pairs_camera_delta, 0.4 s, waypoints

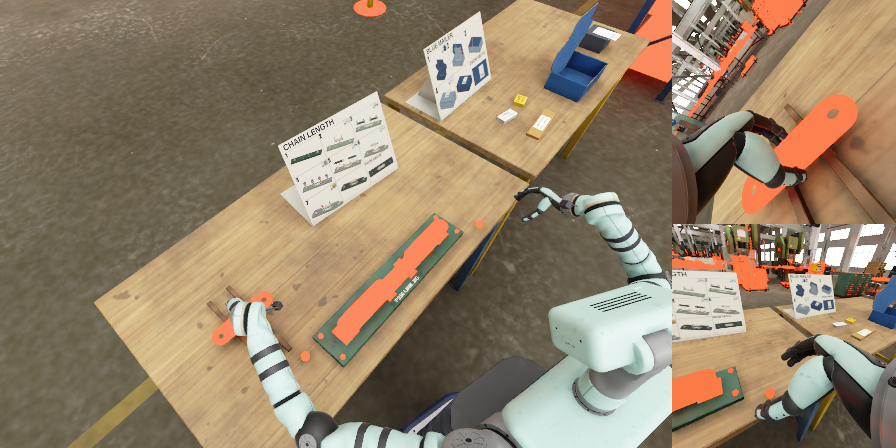R 538 -48 1103, -64 42 64, 5 -81 58, 67, tips 12 -1 104, 18 79 105, 3 79 105. L -261 260 1072, 0 58 81, 72 57 -40, 42, tips 13 -12 105, 19 -67 105, 4 -68 105. Base. Camera 1916, 0 -59 -81

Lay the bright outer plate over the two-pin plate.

R: position x=+0 y=+0 z=+0 rotation rx=-0.1 ry=+0.0 rz=+0.0 grip=+1 thumb thumb_x=+0 thumb_y=+0 thumb_z=+0 index index_x=+0 index_y=+0 index_z=+0 middle middle_x=+0 middle_y=+0 middle_z=+0 | L: position x=+124 y=-73 z=+16 rotation rx=-1.3 ry=+5.5 rz=-4.6 grip=-15 thumb thumb_x=+4 thumb_y=-37 thumb_z=-13 index index_x=-1 index_y=+26 index_z=-7 middle middle_x=-1 middle_y=+15 middle_z=-4 | base forward=+0 left=+0 turn_left=+0.0
